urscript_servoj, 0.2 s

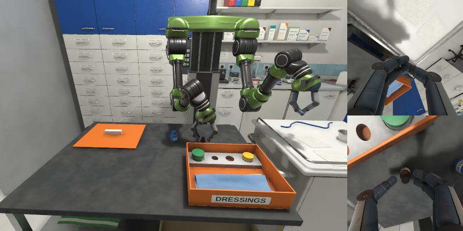R joints -9 19 107 34 -101 134, 559 -80 933, 0 0 -100, -34 -94 0, 34, tips 0 -26 145, 12 25 146, -12 25 147. L joints 5 26 124 -23 -101 -157, 587 311 1083, 22 4 -98, 75 64 19, 0, tips 0 0 140, 12 0 144, -12 4 142. Torso joints 592. Base. Camera 1203 -208 1318, -92 -2 -39, -3 100 1
servoj([-0.1652, 0.3278, 1.8594, 0.6011, -1.7572, 2.3316]) # right
rq_move(186) # right
set_thumb([0.000, -0.026, 0.145]) # right
set_index([0.012, 0.025, 0.146]) # right
set_middle([-0.012, 0.025, 0.147]) # right
servoj([0.0906, 0.4498, 2.1581, -0.3941, -1.7599, -2.7430]) # left
rq_move(255) # left
set_thumb([0.000, 0.000, 0.140]) # left
set_index([0.012, 0.000, 0.144]) # left
set_middle([-0.012, 0.004, 0.142]) # left
set_torso([0.592])
set_base([0.000, 0.000, 0.0000])

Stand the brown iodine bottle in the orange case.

servoj([-0.1657, 0.3094, 1.8416, 0.5974, -1.7246, 2.3096]) # right
set_middle([-0.012, 0.025, 0.146]) # right
set_thumb([0.000, 0.007, 0.143]) # left
set_index([0.012, -0.008, 0.147]) # left
set_middle([-0.012, -0.006, 0.147]) # left
set_base([0.000, 0.000, 0.0004])
